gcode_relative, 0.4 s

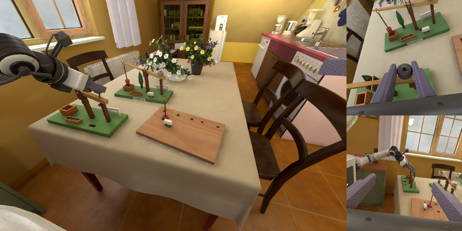R 375 -113 356, -1 100 -7, 100 1 -1, 128. L 470 495 199, 75 25 -61, 11 -96 -25, 34. Base. Camera 150 35 418, 73 32 -60, 40 -92 0

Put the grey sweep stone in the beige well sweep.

T2 G91 G1 X0.4 Y-0.4 Z-3.4 A0.0 B0.0 C0.0 S24.1
